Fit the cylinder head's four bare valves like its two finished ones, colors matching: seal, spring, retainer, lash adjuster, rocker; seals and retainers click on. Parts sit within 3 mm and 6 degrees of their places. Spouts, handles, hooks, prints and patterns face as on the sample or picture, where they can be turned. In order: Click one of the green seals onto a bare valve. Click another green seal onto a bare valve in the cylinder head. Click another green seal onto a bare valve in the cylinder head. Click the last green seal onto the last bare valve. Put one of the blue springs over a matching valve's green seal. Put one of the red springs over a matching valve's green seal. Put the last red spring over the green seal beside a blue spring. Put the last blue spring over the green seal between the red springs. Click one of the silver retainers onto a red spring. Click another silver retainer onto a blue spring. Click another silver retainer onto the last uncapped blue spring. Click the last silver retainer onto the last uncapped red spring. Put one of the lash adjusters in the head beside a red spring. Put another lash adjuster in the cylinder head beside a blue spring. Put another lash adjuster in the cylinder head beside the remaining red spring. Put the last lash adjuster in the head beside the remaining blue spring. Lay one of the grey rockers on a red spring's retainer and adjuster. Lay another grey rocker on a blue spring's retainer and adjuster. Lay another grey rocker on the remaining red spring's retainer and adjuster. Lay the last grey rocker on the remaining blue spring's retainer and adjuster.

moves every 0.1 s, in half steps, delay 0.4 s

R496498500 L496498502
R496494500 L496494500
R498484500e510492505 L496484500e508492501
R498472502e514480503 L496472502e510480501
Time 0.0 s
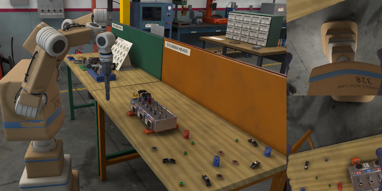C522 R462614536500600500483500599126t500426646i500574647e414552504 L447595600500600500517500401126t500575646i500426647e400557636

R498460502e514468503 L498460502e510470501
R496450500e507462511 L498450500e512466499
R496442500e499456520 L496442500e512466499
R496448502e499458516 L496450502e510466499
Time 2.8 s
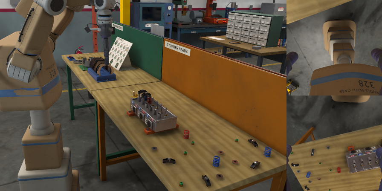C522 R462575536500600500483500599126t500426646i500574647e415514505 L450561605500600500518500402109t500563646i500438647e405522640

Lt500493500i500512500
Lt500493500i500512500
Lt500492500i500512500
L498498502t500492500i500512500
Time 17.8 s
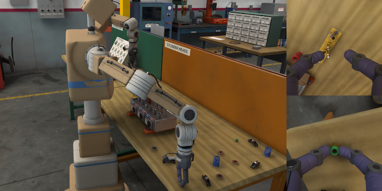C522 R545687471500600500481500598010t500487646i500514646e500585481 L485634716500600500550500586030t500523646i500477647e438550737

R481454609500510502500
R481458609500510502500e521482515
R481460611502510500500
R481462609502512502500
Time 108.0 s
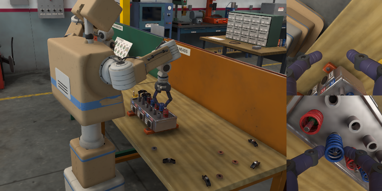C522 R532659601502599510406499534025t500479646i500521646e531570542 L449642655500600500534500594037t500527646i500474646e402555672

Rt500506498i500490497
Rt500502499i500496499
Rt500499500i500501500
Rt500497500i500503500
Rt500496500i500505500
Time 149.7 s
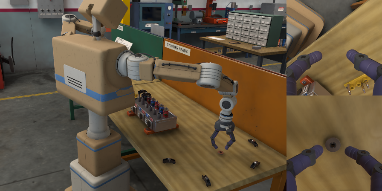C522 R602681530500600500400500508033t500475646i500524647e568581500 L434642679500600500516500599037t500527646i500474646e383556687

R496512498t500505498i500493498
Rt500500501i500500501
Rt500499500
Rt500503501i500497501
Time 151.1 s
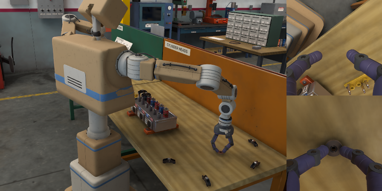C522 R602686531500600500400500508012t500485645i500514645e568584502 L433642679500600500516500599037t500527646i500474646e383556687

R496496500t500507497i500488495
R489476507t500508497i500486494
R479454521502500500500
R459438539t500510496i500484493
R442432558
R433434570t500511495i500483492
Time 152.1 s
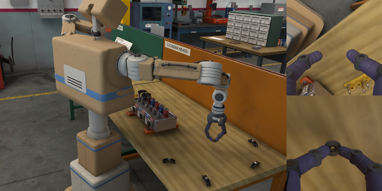C522 R591672543500600501400500508012t500485645i500513646e568578500 L433642679500600500516500599037t500527646i500474646e383556687

R427448573e501444572
R425450573
R425452575e493456580
R425458577e486454585
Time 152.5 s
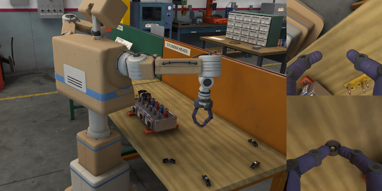C522 R577660559501600500400501508012t500485645i500513646e569570509 L434642679500600500516500599037t500527646i500474646e383556687

R427460575e480462587
R425466577e476474589
R425472577e472480588
R423478577
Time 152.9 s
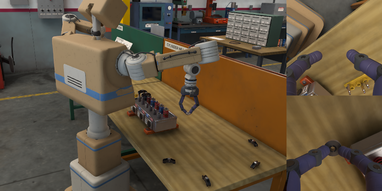C522 R561650575501600500400501508012t500485645i500513646e568560526 L433642679500600500516500599037t500527646i500474646e383556687

R421484579
R421496579
R425508575
R438518564
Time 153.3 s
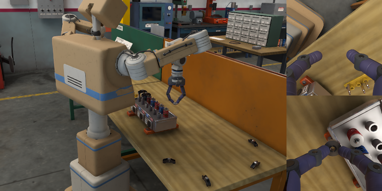C522 R545644592500600500400500508012t500485645i500513646e561555545 L433642679500600500516500599037t500527646i500474646e383556687

R451522549
R472514524
R492504505
hold
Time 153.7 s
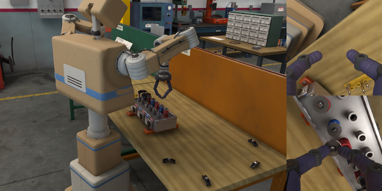C522 R529646609500600500400500508012t500485645i500513646e551557564 L433642679500600500516500599037t500527646i500474646e383556687

hold
hold
hold
R500496496
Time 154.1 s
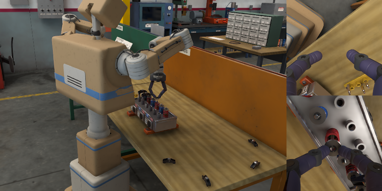C522 R525648613500600500400500508012t500485645i500513646e548559568 L433642679500600500516500599037t500527646i500474646e384556687

R503498492
R503498492
hold
hold
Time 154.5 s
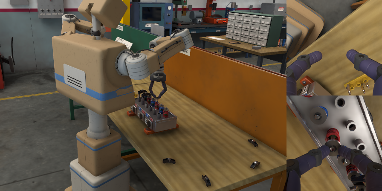C522 R525648613500600500400500508012t500485645i500513646e549559568 L433642679500600500516500599037t500527646i500474646e383556687

R500500498
R498510498500500498500
R496518498
R498514498500500498500
hold
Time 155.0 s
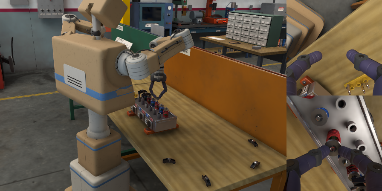C522 R526648612500600500400500508012t500485645i500513646e549559568 L433642679500600500516500599037t500527646i500474646e383556687

hold
R500496496
R498498496t500514494i500479490
R498510496t500523488i500466480
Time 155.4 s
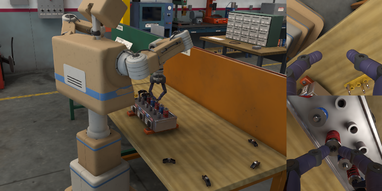C522 R525652613501600500400501508012t500485645i500513646e548561569 L433642679500600500516500599037t500527646i500474646e383556687

R498522496t500528484i500461473e495510508
R500524496i500460473
R500520496
R498518496
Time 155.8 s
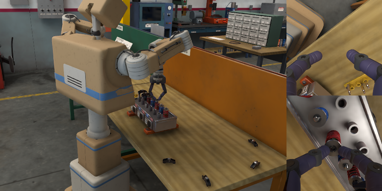C522 R525653613501600500400501508012t500485645i500513646e548561569 L433642679500600500516500599037t500527646i500474646e383556687

R498524496
R500526496
R500522496
R500510496
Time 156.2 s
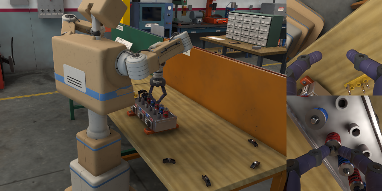C522 R525655613502600501400502508012t500485645i500513646e548562570 L433642679500600500516500599037t500527646i500474646e383556687

R500496496
R500494496
hold
hold
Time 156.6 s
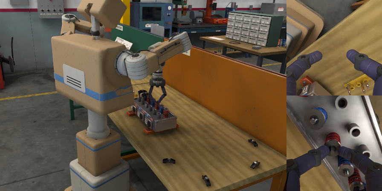C522 R525656613502600500400502508012t500485645i500513645e548563570 L433642679500600500516500599037t500527646i500474646e384556687

hold
hold
Rt500521489i500470482
Rt500506497i500490495
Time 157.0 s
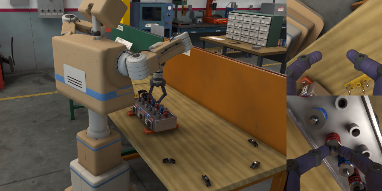C522 R525656613501600500400501508012t500485645i500513646e548563570 L433642679500600500516500599037t500527646i500474646e383556687

Rt500495501i500506501
Rt500493501i500509501
Rt500492501i500511501
Rt500495501i500507501
Rt500499500i500502500
R500494494 L502498498t500496500i500505500
R505476488 L516496505
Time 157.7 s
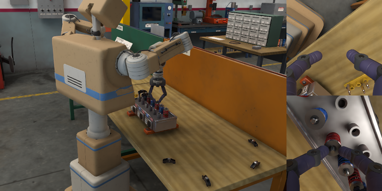C522 R525655612501600500400501508021t500480646i500518646e548562570 L433642679500600500516500599037t500527646i500474646e383556687

R512458477 L533498516500498498500t500496500
R528456448 L556514528500498496500t500496500i500505500
R543464423 L574534539500498496500t500500501i500501500
R550472411e546476417 L581542543500496496500t500497499i500506498
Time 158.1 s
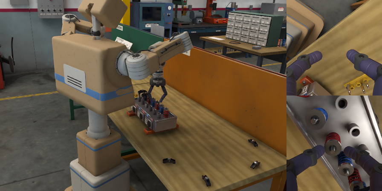C522 R525654612501600500400501508028t500478646i500522646e549561569 L434642679500600500516500599034t500525646i500475646e385555687

R552478407498500502500e534466412 L581546543500496494500t500497500i500502500
R548482405e530472408 L581546545500496494500t500496499i500504499
R548486405e528488406 L581546545502496494500t500494498i500507498
R551488403 L583548546503496492500t500499500i500501500
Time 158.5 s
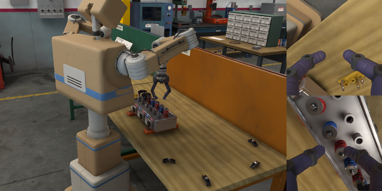C522 R532646600501600501400501508028t500478646i500522646e557555554 L447647687502600499514501599026t500522646i500480646e398558690

R552490405 L581548545t500501501i500498501
R552490407 L583544548502496494500
R548492409 L583542548503496492500
R541494421 L573538543
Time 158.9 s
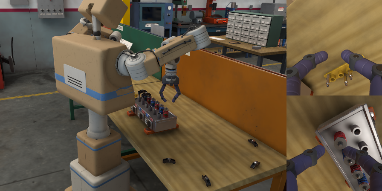C522 R543643581501600501400501508028t500478646i500522646e564551532 L465658697505600498511501599015t500517645i500485645e415565690

R532496440498500500500 L558528534502498494500
R516496467 L533514518
R503498488498500500500 L510502507
hold
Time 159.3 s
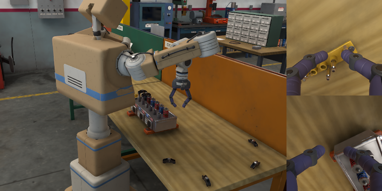C522 R554641561500600501400500508028t500478646i500522646e565555509 L483668707508600498509501600020t500519646i500482646e434575684

hold
L496498498
hold
R496496500
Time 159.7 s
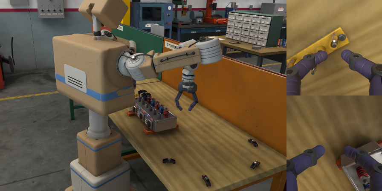C522 R558642555500600500400500508028t500478646i500522646e565557504 L489671711510599499508500600020t500519646i500482646e440579681

R496496502
hold
hold
hold
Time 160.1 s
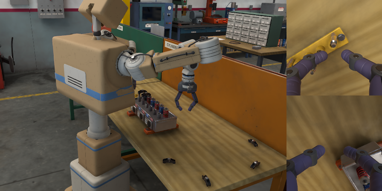C522 R558641555500600500400500508028t500478646i500522646e565557505 L489671711510599499508500600020t500519646i500482646e439579681

L490516497
L486534497498498500500
L488540497t500496499i500504499
L492534499t500498500i500502500
L496516498t500497499i500504499
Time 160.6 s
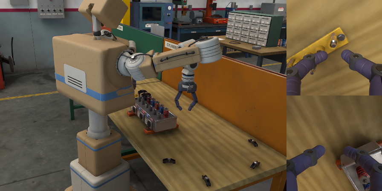C522 R558641555500600500400500508028t500478646i500522646e565557505 L489671711510599500508500600020t500519646i500482646e439580681

L496504498t500501500i500499500
Lt500500501i500499501
Lt500497501i500503501
Li500503501
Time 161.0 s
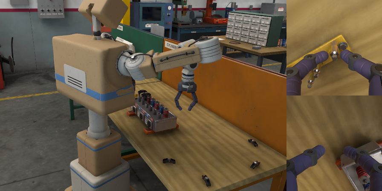C522 R558641555500600500400500508028t500478646i500522646e565557505 L488679711510599498507501600016t500516646i500484646e440585680

Lt500494500i500505500
Lt500494500i500505500
Lt500499500i500501500
Lt500497498i500506497
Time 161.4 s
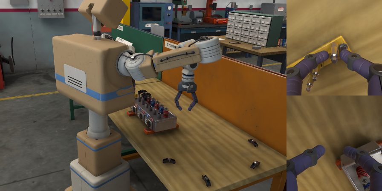C522 R558641555500600500400500508028t500478646i500522646e565557505 L488679711510599499507501600012t500514646i500486647e440585680

Lt500494496i500512494
Lt500491496i500514494
Lt500491496
Li500512495
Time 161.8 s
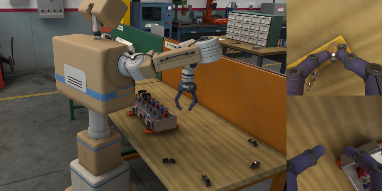C522 R558641555500600500400500508028t500478646i500522646e565557505 L488679711510599499507501600009t500513647i500487647e440585680

hold
hold
hold
hold
